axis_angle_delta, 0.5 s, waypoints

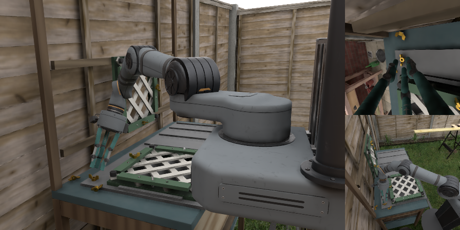R 624 -244 62, 16 44 -89, 58 -77 -27, 27. Base. Camera 27 612 476, 32 -92 -22, -94 -33 -1

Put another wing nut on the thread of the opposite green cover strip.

position: 0.4 1.8 -0.1; rotation: -0.48 0.42 -0.77 34.9; gripper: 3.0
base: 0.0 0.0 0.0
